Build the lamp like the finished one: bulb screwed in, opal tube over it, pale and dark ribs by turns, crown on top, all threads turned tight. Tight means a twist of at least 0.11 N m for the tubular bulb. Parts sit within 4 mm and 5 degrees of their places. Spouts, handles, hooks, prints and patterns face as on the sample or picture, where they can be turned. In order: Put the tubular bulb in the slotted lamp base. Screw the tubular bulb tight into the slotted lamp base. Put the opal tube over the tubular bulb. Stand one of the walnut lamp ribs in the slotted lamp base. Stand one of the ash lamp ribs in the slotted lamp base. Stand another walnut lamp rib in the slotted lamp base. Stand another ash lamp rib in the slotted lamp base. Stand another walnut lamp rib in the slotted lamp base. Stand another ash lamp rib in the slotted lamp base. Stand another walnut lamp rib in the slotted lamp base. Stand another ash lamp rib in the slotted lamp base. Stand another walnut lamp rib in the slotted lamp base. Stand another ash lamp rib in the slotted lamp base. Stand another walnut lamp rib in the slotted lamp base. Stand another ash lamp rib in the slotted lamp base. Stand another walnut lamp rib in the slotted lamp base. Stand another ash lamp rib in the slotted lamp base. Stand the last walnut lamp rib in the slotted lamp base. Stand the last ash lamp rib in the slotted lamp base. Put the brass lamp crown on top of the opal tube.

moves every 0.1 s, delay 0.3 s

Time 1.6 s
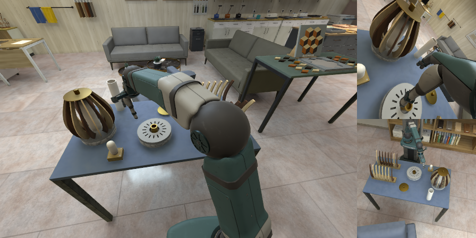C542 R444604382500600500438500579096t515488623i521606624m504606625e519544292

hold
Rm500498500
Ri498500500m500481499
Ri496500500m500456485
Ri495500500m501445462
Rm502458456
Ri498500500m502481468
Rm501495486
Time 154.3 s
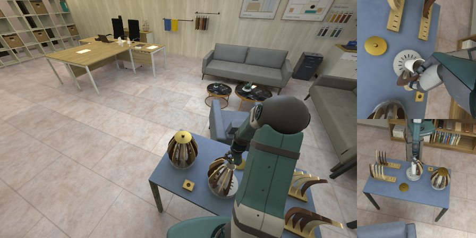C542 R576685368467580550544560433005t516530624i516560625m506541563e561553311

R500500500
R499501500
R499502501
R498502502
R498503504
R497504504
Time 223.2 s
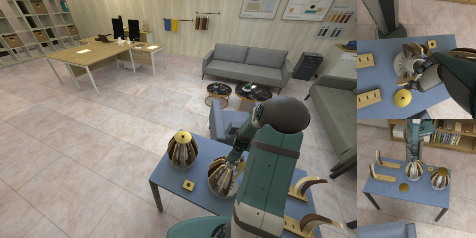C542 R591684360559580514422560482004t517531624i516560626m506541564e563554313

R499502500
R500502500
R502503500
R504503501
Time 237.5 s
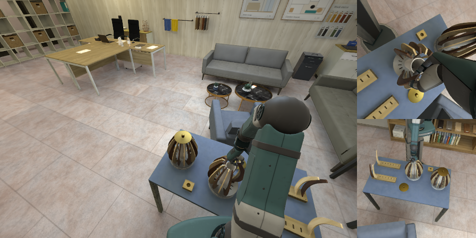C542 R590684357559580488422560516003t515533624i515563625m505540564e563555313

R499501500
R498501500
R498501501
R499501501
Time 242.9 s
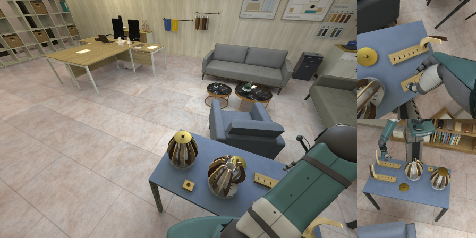C542 R651675343440580504579560494016t515525624i515569625m506544574e598566298

R533500489500548499500
R533500490500547500500
R534503491500547500500
R534506493500545500500
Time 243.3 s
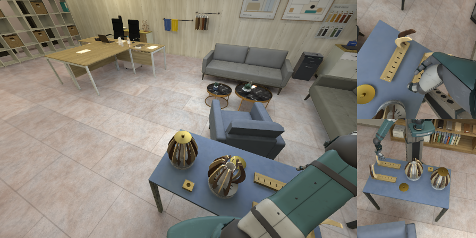C542 R667675339457580543556560443016t515525624i515569625m506544574e603569294

R533513497500542500500
R532519501500538499500
R529527507500531499500
R525531511500524500500
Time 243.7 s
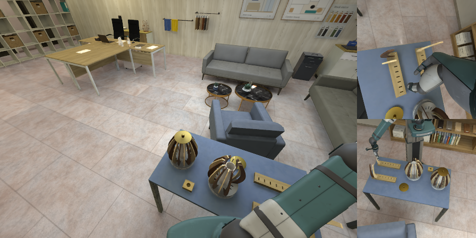C542 R682676336493580560508560420016t515525624i515569625m506544574e609576293

R518531512500516500500
R513526510500509499500
R507517507
R503510504
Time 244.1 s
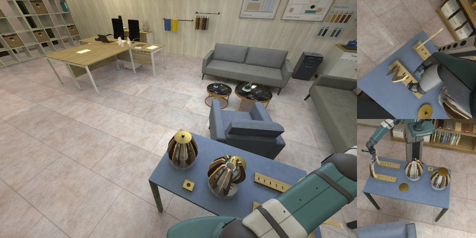C542 R695687338520580556472560425016t515525624i515569625m506544574e616592297

R501505502
hold
hold
hold
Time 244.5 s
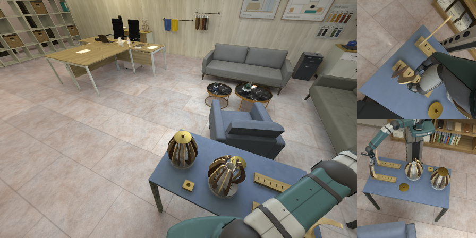C542 R699695341525580554466560427016t515525624i515569625m506544574e618603299

Rt500504500i500496500
hold
Rt500504500i500496500
Rt500503500i500496500
Rt500503500i500496500
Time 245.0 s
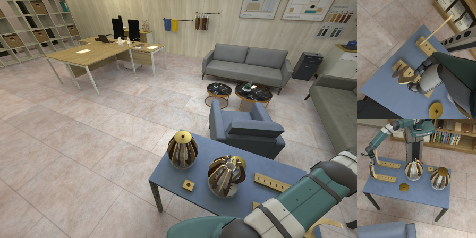C542 R699695341525580555466560428014t515527624i515568625m506544574e618604299

Rt500503500i500496500
Rt500499500i500499500
Rt500504499i500495499
Rt500509497i501491497m500500497
Rt501513496i502488496
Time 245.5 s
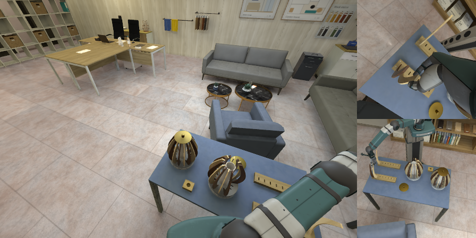C542 R699695341525580555466560428008t515530624i515563626m506544574e618604299

R500499500m500500497
R500497500t501512497i502488497m500500497
R500493500m500500497
R500489500m500500497
R500485500m500500497
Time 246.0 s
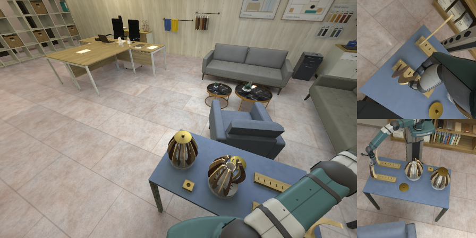C542 R699695341525580555466560427006t515532624i516561625m507544571e618604299

R500482500
R498477500500499500500m500500497
R496470500500496500500
R492466500500490500500m500500497
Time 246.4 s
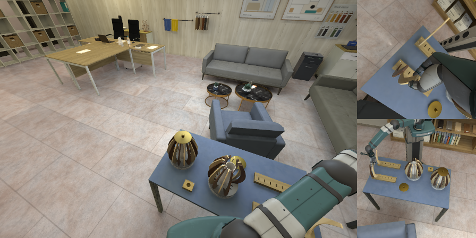C542 R700691341525580555466560428006t515531624i516561626m507544567e618601298

R488464499500484500500
R483468499500477500500
R478478500500470500500
R474488501500464500500
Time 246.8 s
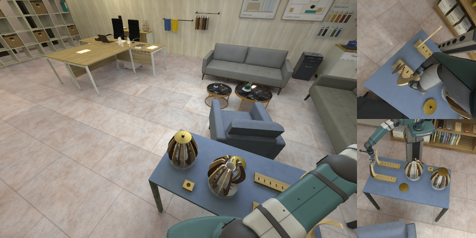C542 R698679341522580556471560425006t515532624i516561626m507544564e615592297

R471495501500460501500
R469498501500457501500
R468500502500456500500
R468500502500455500500
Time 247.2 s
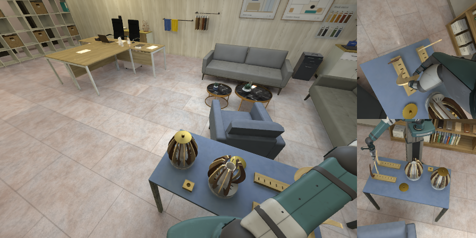C542 R688670341498580560504560420006t515532624i516561626m507544563e610579295

R468500503500455500500
R468500504500454500500
R467500504500454500500
R466499504500453501500
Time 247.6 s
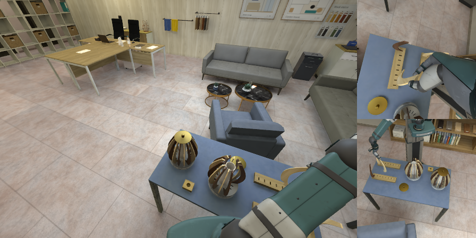C542 R674669342462580547550560438006t515532624i516561626m507544563e605572295

R465499505500453501500
R465500505500452500500
R464500505500451500500
R464499504500451500500
